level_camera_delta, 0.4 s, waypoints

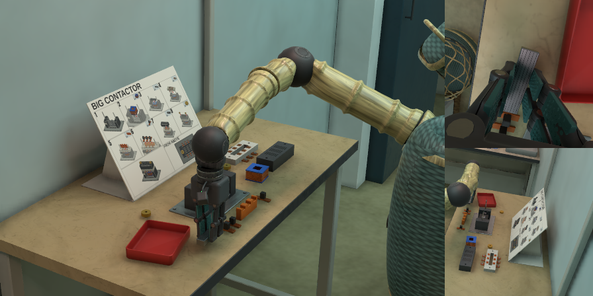R -17 889 1524, 1 100 0, -86 1 51, 22. Camera 937, 1 40 92, 100 -1 0

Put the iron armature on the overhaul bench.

R497526499500500501488
